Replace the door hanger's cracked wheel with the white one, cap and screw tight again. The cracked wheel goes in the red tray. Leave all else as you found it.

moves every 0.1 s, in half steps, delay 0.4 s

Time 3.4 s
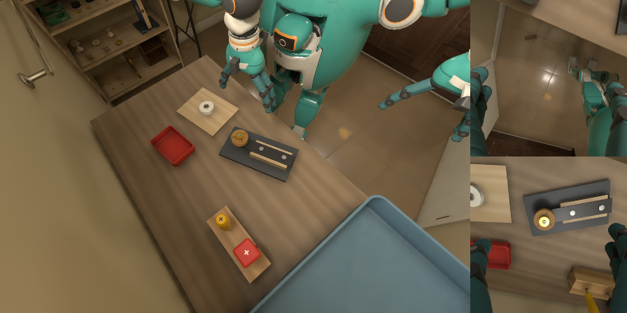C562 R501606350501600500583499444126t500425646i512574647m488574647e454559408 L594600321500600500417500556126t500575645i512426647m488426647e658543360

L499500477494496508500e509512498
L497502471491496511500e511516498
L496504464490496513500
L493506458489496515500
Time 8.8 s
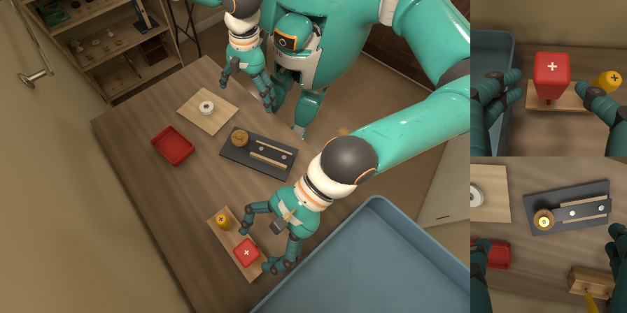C562 R501606350501600499583499444126t500425646i512574647m488574647e454559408 L501615259443571457439499579059t500539645i512463646m488463646e599578321

L500498500
hold
L500500500499500498500t500496500i500504500m500504500
Lt500495500i500505500m500505500
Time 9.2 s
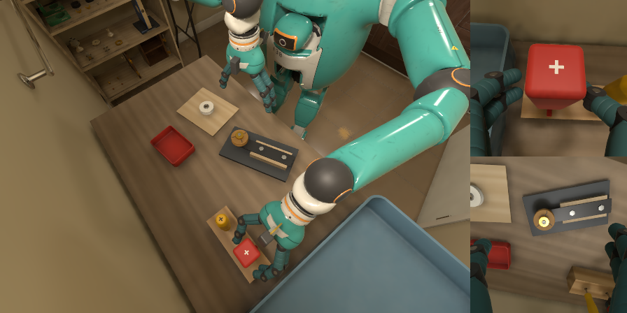C562 R501606350501600499583499444126t500425646i512574647m488574647e454559408 L498625256443571457439499579059t500539645i512463646m488463646e594583321

Lt500495500
Lt500495500i500505500m500505500
Lt500495500i500505500m500505500
Lt500498500i500505500m500505500
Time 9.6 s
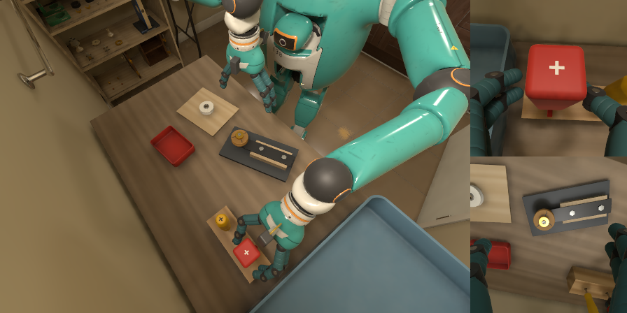C562 R501606350501600499583499444126t500425646i512574647m488574647e454559408 L498624256444571457439500579056t500537646i512464646m488464646e594583321

Lt500501500i500505500m500505500
Li500505500m500505500
Li500504500m500504500
Li500504500m500504500
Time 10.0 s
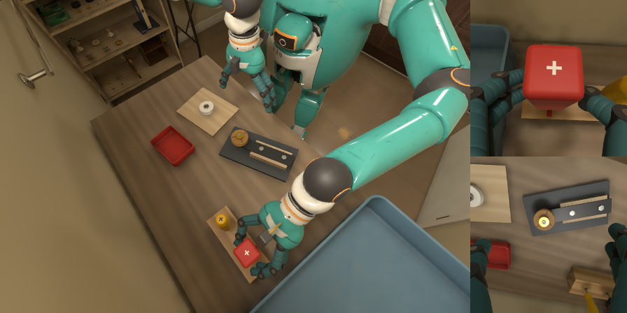C562 R501606350501600499583499444126t500425646i512574647m488574647e454559408 L498624256444571457439500579045t500532646i512470646m488470646e594583321

Li500505500m500504500
Lm500504500
Lt500498500i500501500m500500501
Lt500488497i500506498m500506498
Lt500478494i500513496m500513496
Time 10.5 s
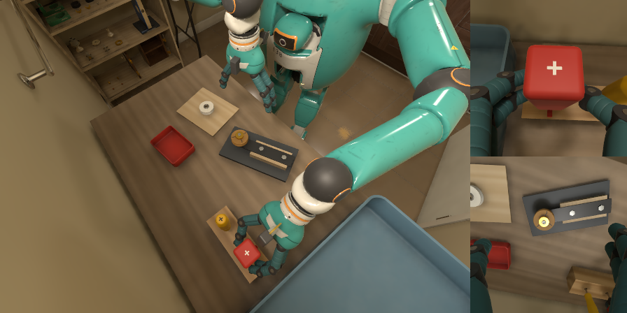C562 R501606350501600499583499444126t500425646i512574647m488574647e454559408 L498624256444571457439500579041t500533646i512475646m488475646e594583321

Lt500473491i500519493m500519493
hold
Lt500474491i500521492m500521492
hold
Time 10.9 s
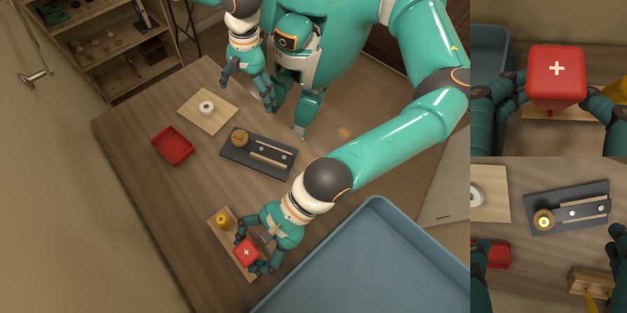C562 R501606350501600499583499444126t500425646i512574647m488574647e454559408 L498624256444571457439500579038t500532645i512477646m488477647e594583321

Li500521493
hold
R498500501t500504500i500496500m500496500 L501498502
R491502502502506493500t500512500i500488500m500488500 L501482502
R484502506503514485500 L500464500
R471504512503524473500t500510499i500490499m500490499 L500442500
R461508515506532464500t500507500i500489500m500489500 L501430502
R458510515506536461500t500506500i500489500m500489500 L501420502500498500500
R456508516506536461500t500506500i500495500m500495500 L505422506500496500500
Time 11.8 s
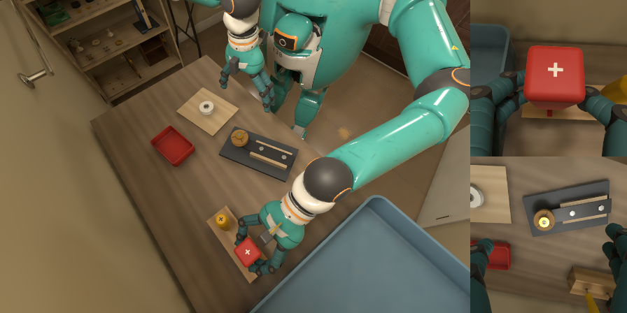C562 R500606350503600500582498443120t500430646i512568647m488568647e453560409 L498624256444571457439500579036t500531645i512478646m488478646e594583321

R457508518506534461500t500506500i500496500m500496500 L522440531500494500500e535458501
R459510517507534459500t500507500i500496500m500496500 L539462558500494500500
R460510518507536459500t500502500i500494500m500494500 L548482577502494499500
R460508518506536461500t500499500i500498500m500498500 L546494587502492499500
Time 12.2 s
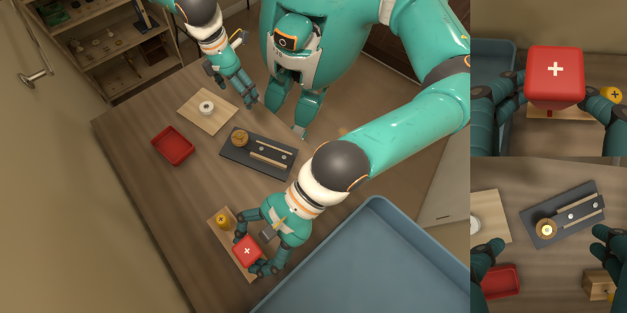C562 R493607352527596500564482426095t500442646i512554647m488554647e443567417 L498609256444571456439500579036t500531645i512477646m488478646e593576322

R461510515506536461500t500502500 L529502596502492499500
R464512513505536459500t500508500i500494500m500494500e475536566 L512504600502494499500
R471512512505536459500t500503500i500501500m500501500e478534564 L494502600502494499500
R480512507506534461500i500501500m500501500e484536558 L482500599500492500500
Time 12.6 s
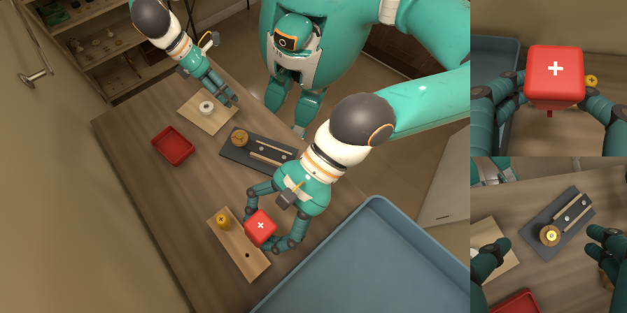C562 R484609356555583494534471411083t500449646i512548647m488548647e433576431 L506600267446571454435501576036t500531645i512477646m488478646e606568322

R489516502507534459500 L475506600502492499500
R497514497506536458500 L472498600500494500500
R506518492506536461500 L472500600502494499500
R514518488506536461500 L472500600502494499500
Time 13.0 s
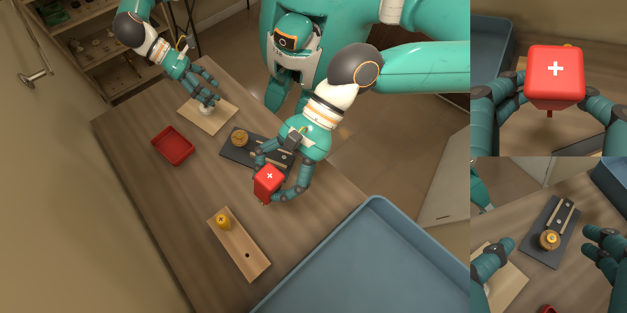C562 R477610359574564478499469405075t500453646i512545647m488545647e427584445 L509599288449571451431501572036t500531645i512478646m488478646e613565323

R524518485506536461500e507566536 L471500598500494500500
R528518481506534461500e512580529 L473502597499494498500
R524514485504526470500e513560521 L474500596500494497500e421480515
R518510490502518480500e509534513 L475500590502494499500e423480521
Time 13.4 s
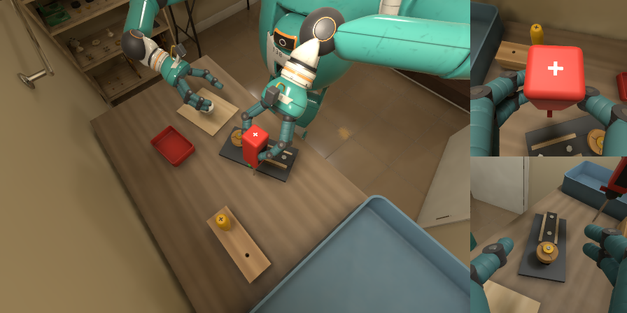C562 R476613358582541460465480408079t500451646i512547647m488547647e425594456 L504600310452571448427501568036t500531645i512478646m488478646e604563323

R509500495499510490500 L480496569500494500500
L488502547
L495500522
R500500500
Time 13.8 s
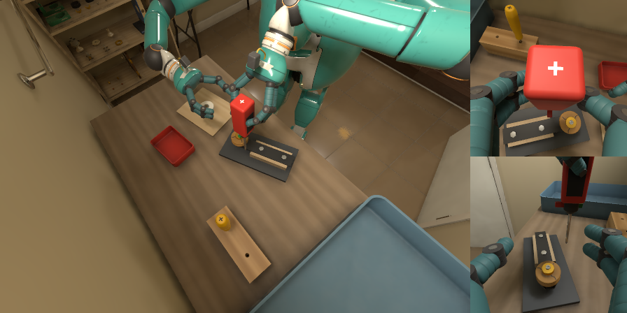C562 R481617354578521441441497420079t500451646i512547647m488547647e427608462 L498601332456572446424502565036t500531645i512478646m488478646e588560325

hold
hold
hold
R512500487
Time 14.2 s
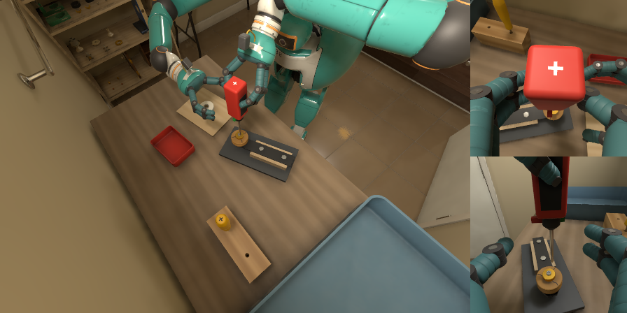C562 R482617353576518438437500422079t500451646i512547647m488547647e428609463 L495601343457572445422502563036t500531645i512478646m488478646e579558328

R525500474 L500500500
R534500463
R537500457
R530498461
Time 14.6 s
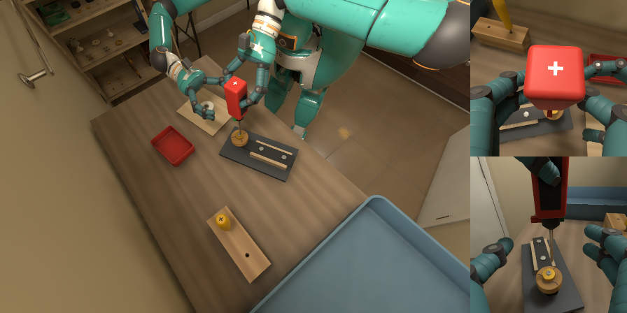C562 R482617353576518438437500422079t500451646i512547647m488547647e428609463 L495601343457572445422502563036t500531645i512478646m488478646e579558328

R518500469
R502500475
R490500479
R484500482
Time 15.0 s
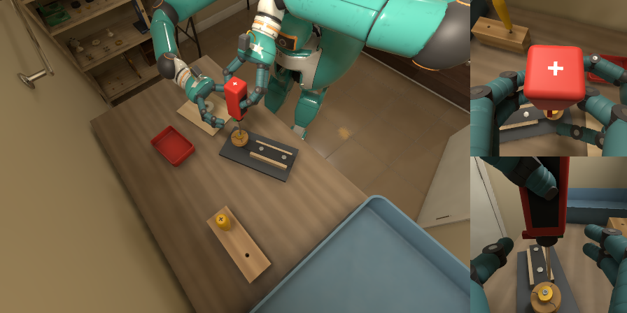C562 R490617344577517438437500422079t500451646i512547647m488547647e429610455 L495601343457572445422502563036t500531645i512478646m488478646e579558328

R486498483
R491498489500500500500t500504500
R499500498
R505500509t500505500e494492508
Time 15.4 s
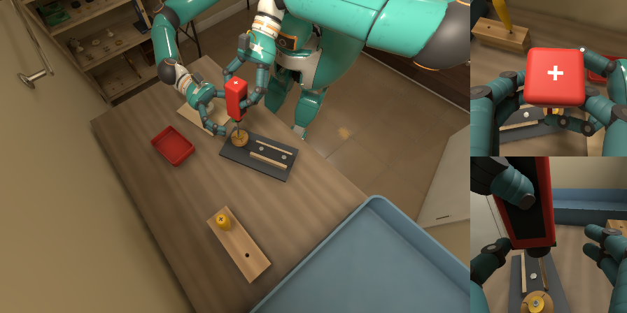C562 R490617339577518438437500422082t500448646i512547647m488547647e431611449 L495601343457571445422502563036t500531645i512478646m488478646e579558328

R508500522
R505498533
R495498541
R479500547t500499500
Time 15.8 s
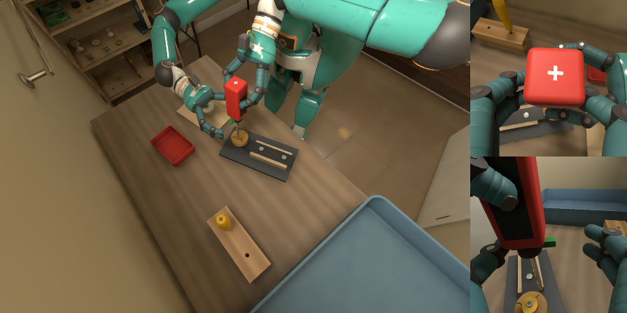C562 R488617337577518438437500422081t500449646i512547647m488547647e431611447 L495601343457571445422502563036t500531645i512478646m488478646e579558328

R468502549
R469500540
R477500528t500499500
R488500513
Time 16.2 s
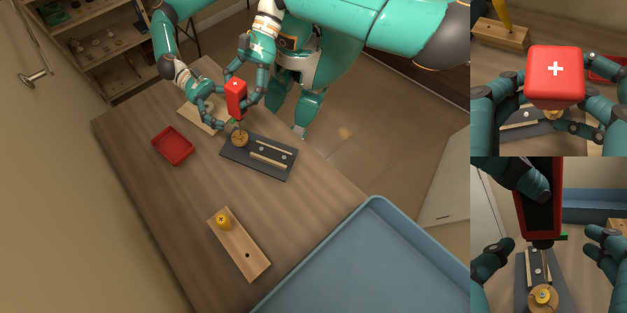C562 R488617345576518438437500422078t500453646i512547647m488547647e429610453 L495601343457572445422502563036t500531645i512478646m488478646e579558328

hold
hold
hold
L499504511
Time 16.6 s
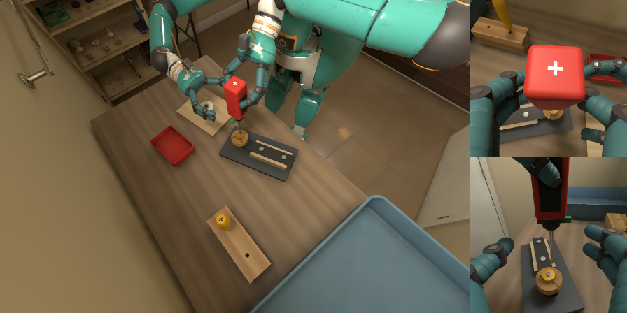C562 R482617353576518438437500422079t500452646i512547647m488547647e428610463 L495601343457572445422502563036t500531645i512478646m488478646e579558328

L497512521498500501500
L496516520
L496518514
L498514507
L501510502
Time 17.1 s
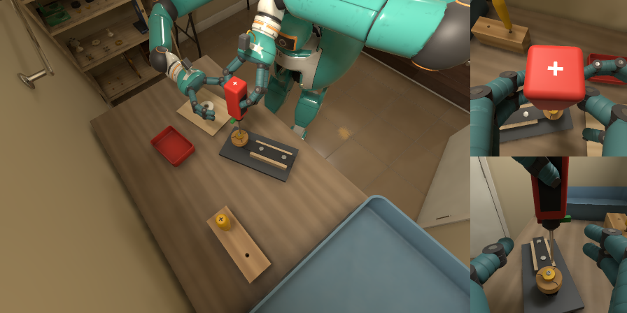C562 R482617353577518438437500422079t500451646i512547647m488547647e428610463 L495601344457572445422502563036t500531645i512478646m488478646e578558328

L501504502
hold
hold
hold
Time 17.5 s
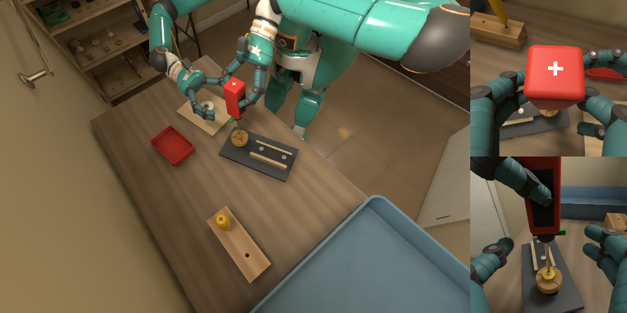C562 R482617353577518438437500422079t500451646i512547647m488547647e428610463 L494605347457571445422502563036t500531645i512478646m488478646e575560329

L499506498
L499508498
L500510497
R500500500 L500512497
L499512498
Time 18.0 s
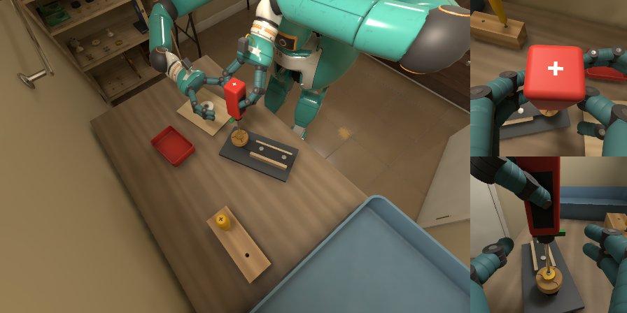C562 R482617353577518438437500422079t500451646i512547647m488547647e428610463 L494606347457571444422501563036t500531645i512478646m488478646e575560329

hold
hold
hold
hold
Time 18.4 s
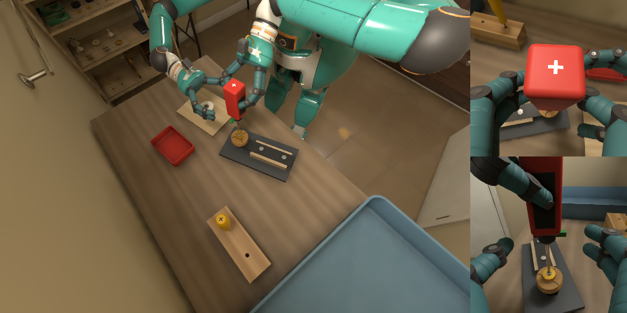C562 R482617353577518438437500422079t500451646i512547647m488547647e428610463 L494606347456571444422501563036t500531645i512478646m488478646e575561329

L502512499
hold
hold
hold
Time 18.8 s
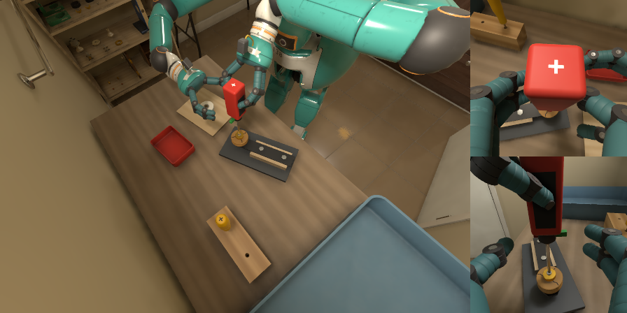C562 R482617353577518438437500422079t500451646i512547647m488547647e428610463 L494606347456570444422501563036t500531645i512478646m488478646e575561329

L502512499
hold
hold
L499512498
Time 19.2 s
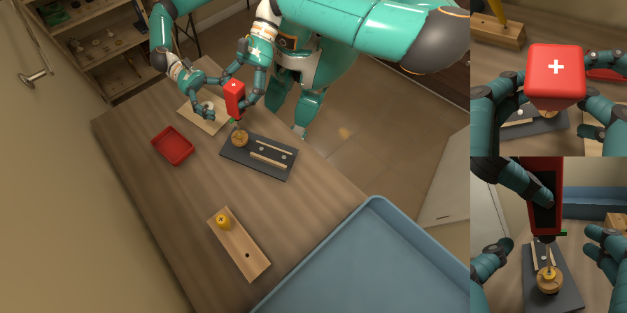C562 R482617353577518438437500422079t500451646i512547647m488547647e428610463 L494606347456570444422501563036t500531645i512478646m488478646e575561329

hold
hold
Lt500475492i500521492
hold
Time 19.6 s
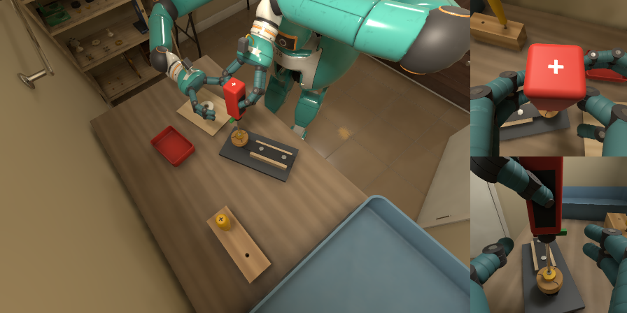C562 R482617353577518438437500422079t500451646i512547647m488547647e428610463 L494605347456570444422501563036t500531645i512478646m488478646e575560329

L502514499
hold
L502514499
hold
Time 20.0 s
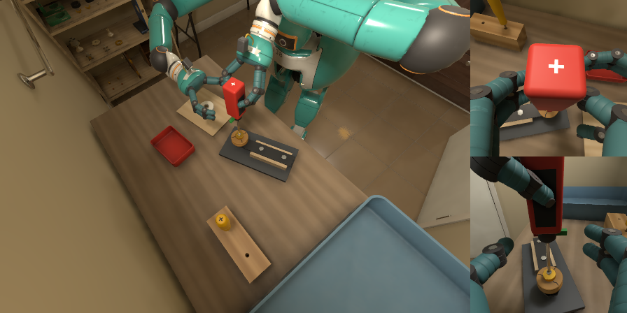C562 R482617353577518438437500422079t500451646i512547647m488547647e428610463 L494605347456570444422501563036t500531645i512478646m488478646e575560329

hold
hold
hold
hold
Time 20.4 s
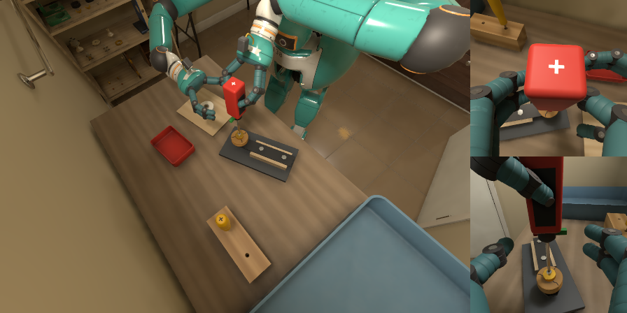C562 R482617353577518438437500422079t500451646i512547647m488547647e428610463 L494605347456570444422501563036t500531645i512478646m488478646e575560329

hold
hold
hold
hold
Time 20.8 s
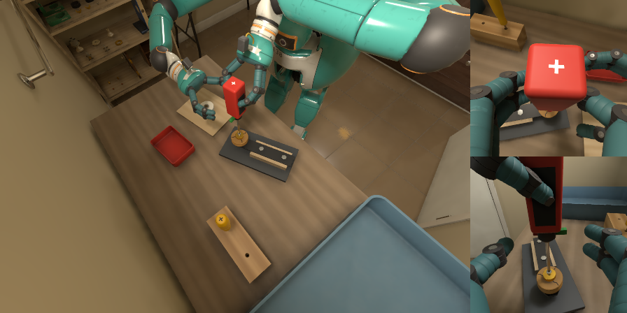C562 R482617353577518438437500422079t500451646i512547647m488547647e428610463 L494605347456570444422501563036t500531645i512478646m488478646e575560329

hold
hold
hold
hold
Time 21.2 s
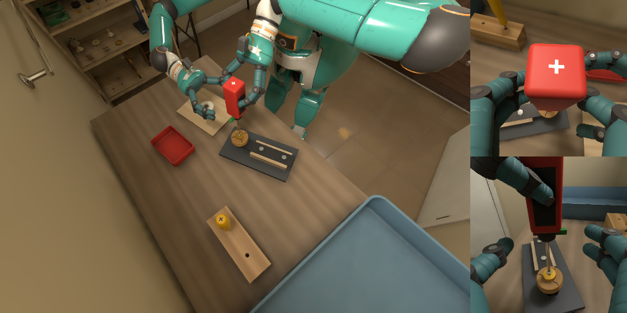C562 R482617353577518438437500422079t500451646i512547647m488547647e428610463 L494605347456570444422501563036t500531645i512478646m488478646e575560329

hold
L500514497
hold
hold
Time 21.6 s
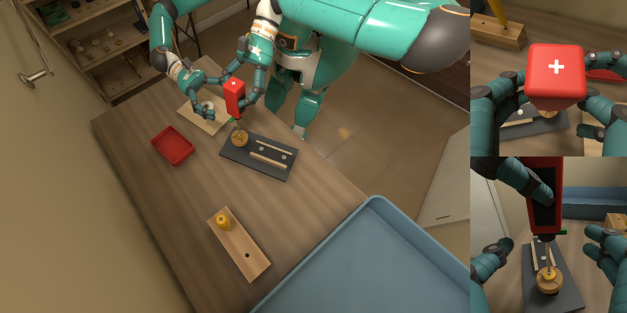C562 R482617353577518438437500422079t500451646i512547647m488547647e428610463 L494605347456570444422501563036t500531645i512478646m488478646e575560329

hold
hold
hold
hold
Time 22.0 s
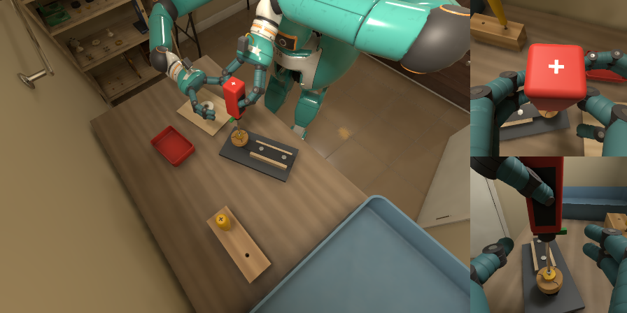C562 R482617353577518438437500422079t500451646i512547647m488547647e428610463 L494605347456570444422501563036t500531645i512478646m488478646e575560329

hold
hold
hold
hold
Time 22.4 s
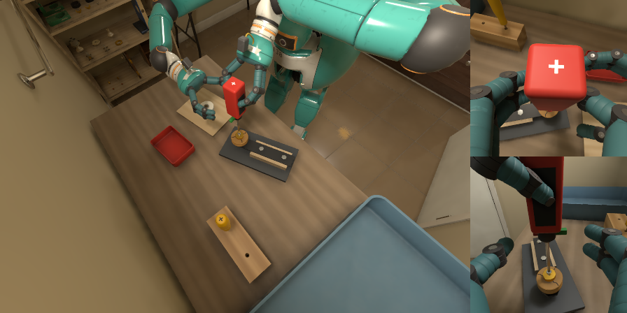C562 R482617353577518438437500422079t500451646i512547647m488547647e428610463 L494605347456570444422501563036t500531645i512478646m488478646e575560329

hold
hold
hold
hold
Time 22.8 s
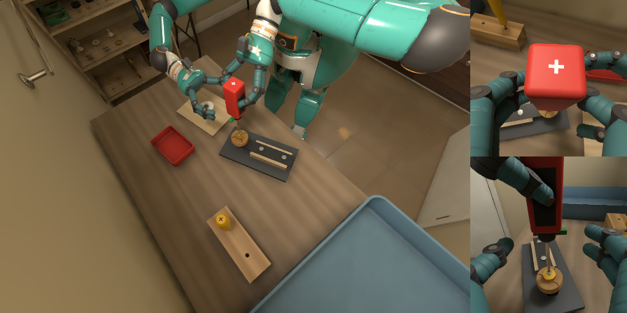C562 R482617353577518438437500422079t500451646i512547647m488547647e428610463 L494605347456570444422501563036t500531645i512478646m488478646e575560329

Rt500503500i500497500m500497500 L500504500
Ri500498500m500498500 L502490499
Rt500510500i500492500m500492500 L500470494
R500500500t500501500i500499500m500499500 L502452487
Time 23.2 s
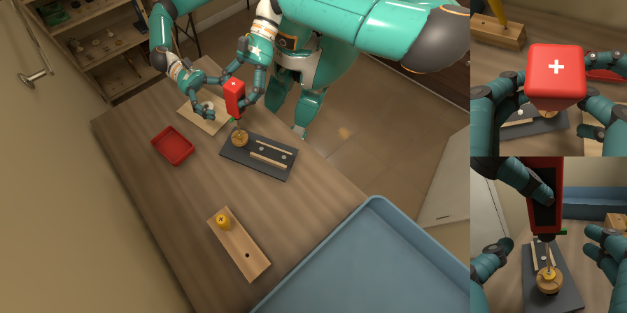C562 R482617353577518438437500422079t500451646i512547647m488547647e428610463 L494605347456570444422501563036t500531645i512478646m488478646e575560329

R497504503498494507500t500508499i500492499m500492499 L509462458
R494510505499486517500t500497500i500501500m500501500 L513482423
R488516505498476528500i500502500m500502500 L519494402
R485522507496468538500e496466461 L519498399
